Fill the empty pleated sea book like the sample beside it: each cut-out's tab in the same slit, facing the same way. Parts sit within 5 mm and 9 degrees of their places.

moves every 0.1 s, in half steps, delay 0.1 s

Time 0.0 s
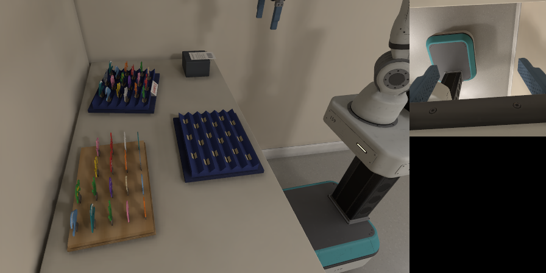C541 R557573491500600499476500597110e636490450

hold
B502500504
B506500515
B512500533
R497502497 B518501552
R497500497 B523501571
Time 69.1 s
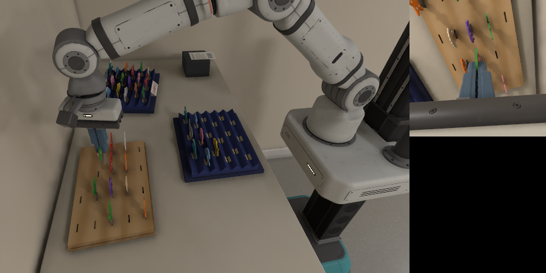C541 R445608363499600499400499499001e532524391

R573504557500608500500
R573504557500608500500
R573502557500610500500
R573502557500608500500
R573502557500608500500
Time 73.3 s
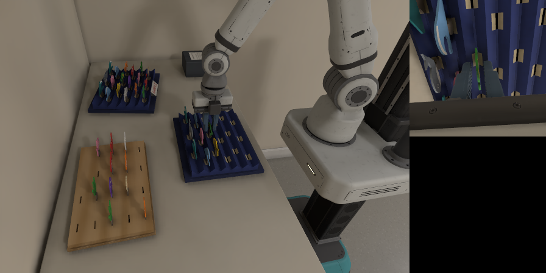C541 R511632414500600500598500519016e563497414

R500492500
R500474500
R495452497
R485434489
R464432475
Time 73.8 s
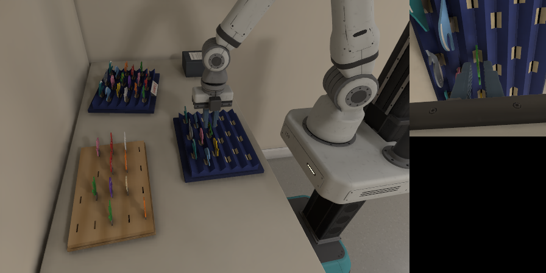C541 R511627414500600500598500519016e567495414

R433452457
R410478442
R400500435500498500500
R401508434500496500500
R403510435
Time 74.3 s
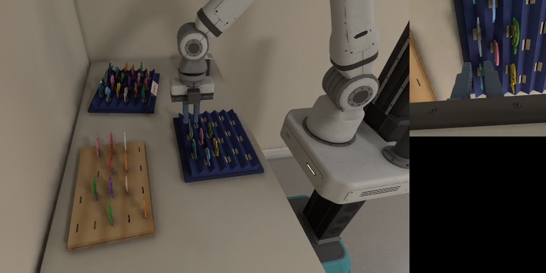C541 R493617403500600500598500519016e562498410

R400512435500498500500
R400512435498498501500
R401512434498496501500
R403510435
R410510442501498502500
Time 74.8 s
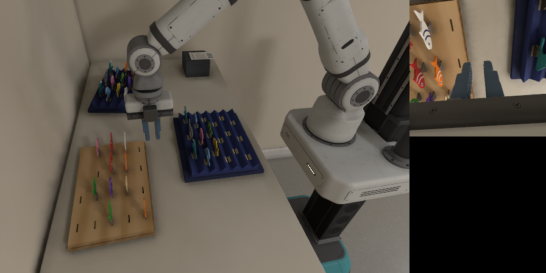C541 R471619388501600500598499521016e543511401

R429508455
R455506470
R479502487
R495500497
hold
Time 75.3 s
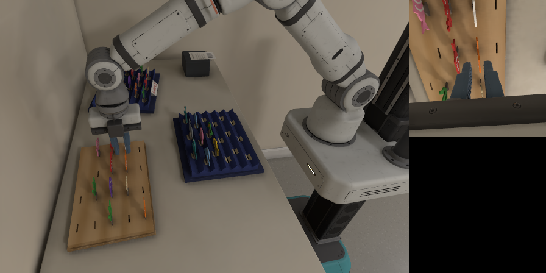C541 R452622376501600501597499523016e532522395

hold
hold
R501512502
R503526503
R503542503
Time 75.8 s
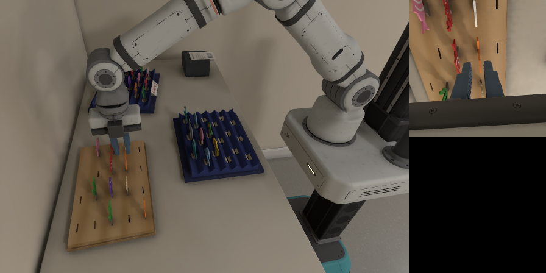C541 R453623376500600501597500523016e532522395

R501546502
R500540500
R500528500498500501500
R500514500
hold
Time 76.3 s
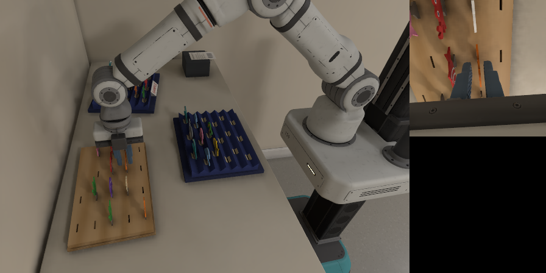C541 R453632376500600500597500523016e529526395

hold
R500500500500500500484
hold
hold
hold
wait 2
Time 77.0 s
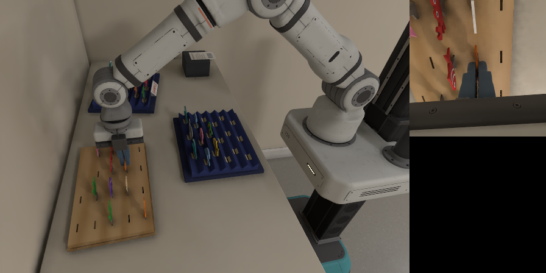C541 R453633376500600500597500523002e529526395

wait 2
R500484500
R501466502
R503440503
R506422508
R519412520
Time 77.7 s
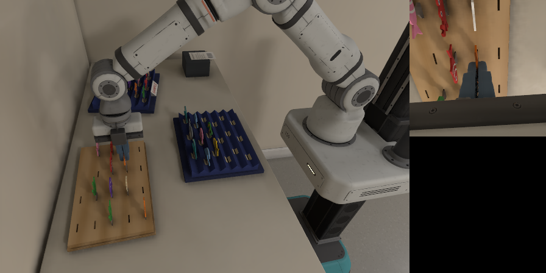C541 R453626376500600500597500523002e531523396

R536416538
R554438559
R568464573
R575488581502502499500
R576500583
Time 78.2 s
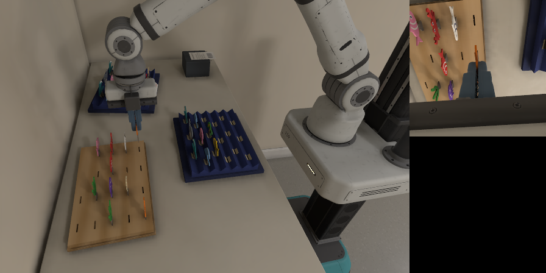C541 R463609387499600500597501523002e544510403

R576506583500502500500
R576506583499502498500
R576504583
R576504583502502499500
R577504584502504499500
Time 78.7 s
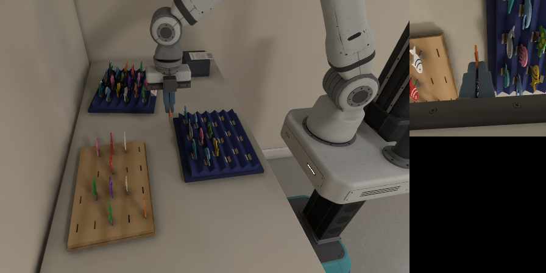C541 R482610408500600499598500521002e558499412

R577504584
R575504581
R571506577
R556504562
R541502544
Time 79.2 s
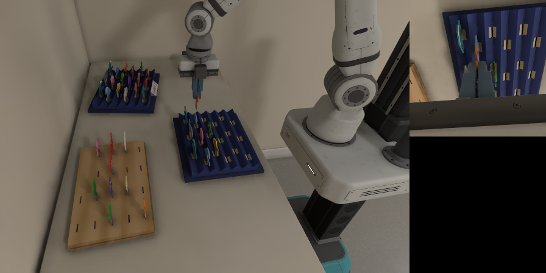C541 R502612429500600500598500519002e571494419

R521500522
R506500508500502500500
hold
hold
R499518498502500499500
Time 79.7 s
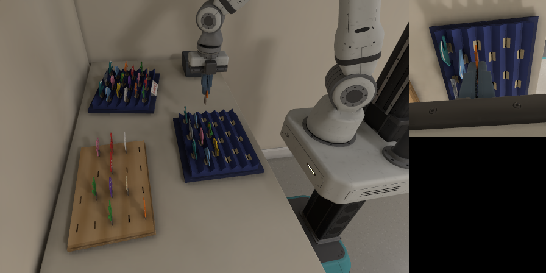C541 R507612435500600500598500519002e575493421

R499538498
R499562498
R499572498
R500564500
R500544500
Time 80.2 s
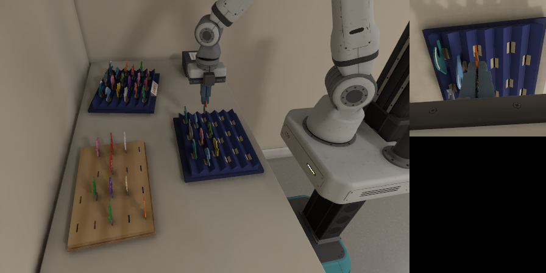C541 R507623435500600500598500518002e567496422

R500528500
R502520499
R500518500
R500514500
R500508500
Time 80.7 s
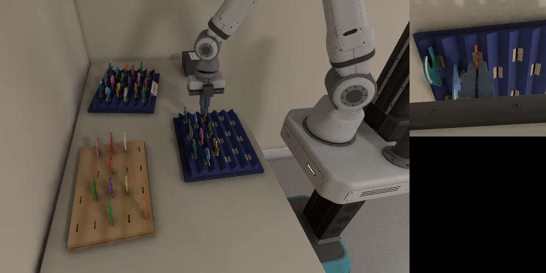C541 R507631435500600500598500518002e561499424

hold
R500502500
hold
R500502500500500500514
hold
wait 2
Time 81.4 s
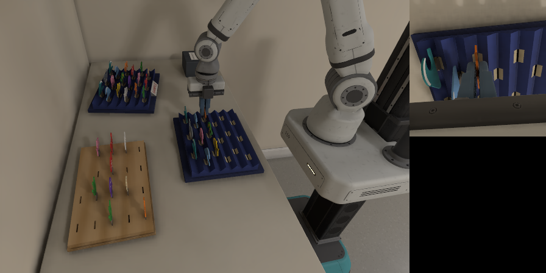C541 R507632435500600500598500518009e560499424

hold
hold
R500496500
R500478500
R497456500
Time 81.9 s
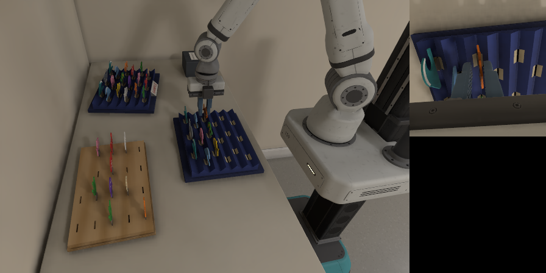C541 R507632435500600500598500518016e560499424

R488434492
R471430480
R441446460
R417472444
R401494434500498500500
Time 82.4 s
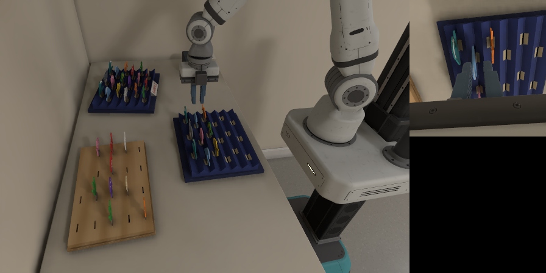C541 R498617429500600500598500519016e566496421

R400506432
R402510431498498501500
R402512431498498501500
R400512432500496500500
R401512434
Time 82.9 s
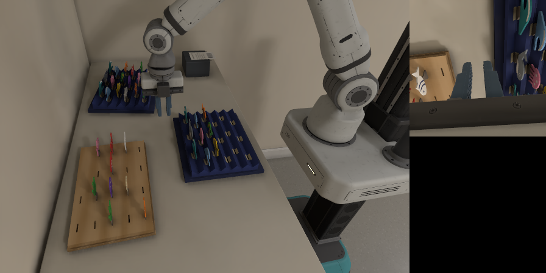C541 R476619413500600500598500520016e549505414

R401512434498498501500
R408512436498498501500
R426508447
R447506464
R472502482
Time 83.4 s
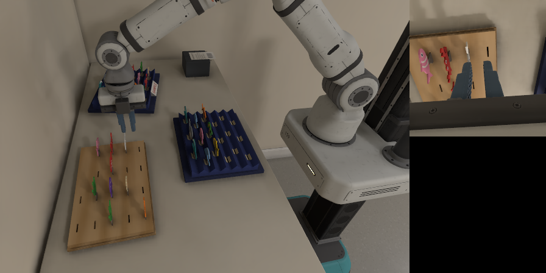C541 R452621397501600500597499522016e532520406

hold
hold
hold
hold
R498512501
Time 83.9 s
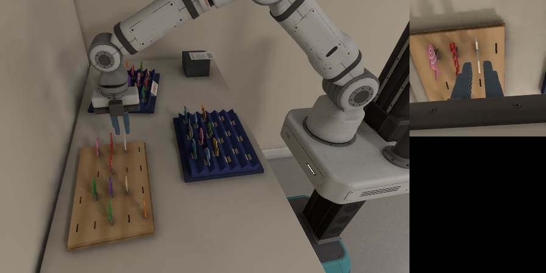C541 R448622395501600500597499522016e530523405

R497526500
R499540498
R500544500
R501538502
R501528502
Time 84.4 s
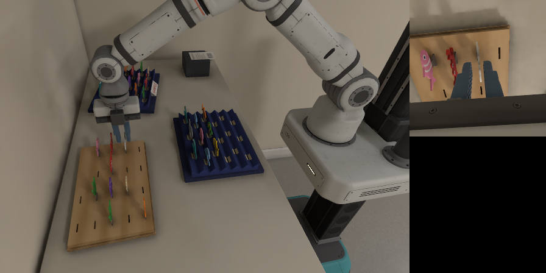C541 R448629395501600500597499522016e528526405

R500514500
hold
hold
R500500500501500502485
hold
hold
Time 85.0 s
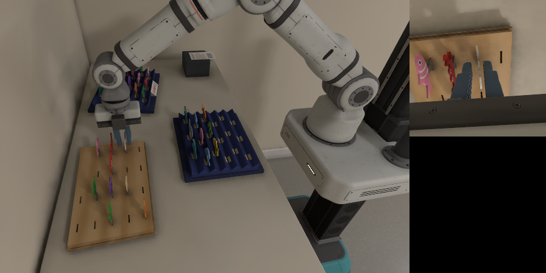C541 R448633395500600500598500522012e527527404

hold
hold
hold
R500484500
R500466500
R503438500
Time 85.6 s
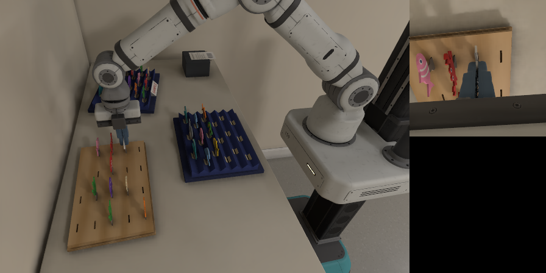C541 R448631395500600501597500522002e527527404

R510418500
R532410497
R556416493500496500500
R579440492499478498500
R590466490499454498500
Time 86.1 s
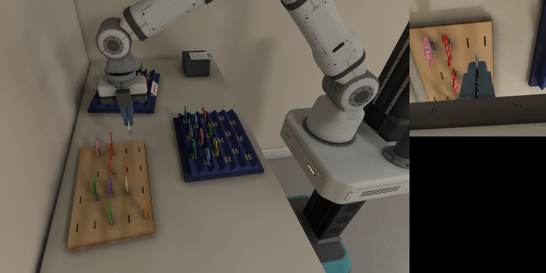C541 R456611394499600500597501525002e537516405

R585490493500428497500
R573498492502408499500
R563502492500398500500
R562502493499396498500
R563502495500396497500
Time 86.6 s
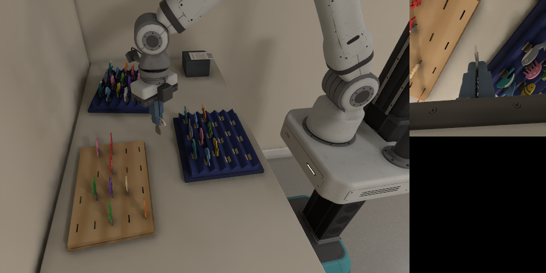C541 R475609392499600500557500582002e552503405

R560504495500396497500
R560504495502396499500
R562502493500396500500
R562502493499396498500
R562502493500396497500
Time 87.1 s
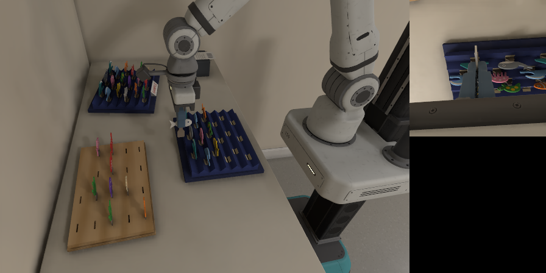C541 R491610391499600500469500595002e563498406

R560502495502398499500
R563502495502398499500
R563502495499396498500
R562504493499396498500
R569504493500400500500
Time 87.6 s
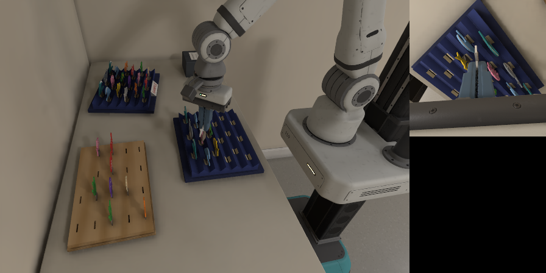C541 R507611389500600500406500534002e574493407

R575502493502410499500
R569502493502442499500
R553502495500474500500
R530502496
hold
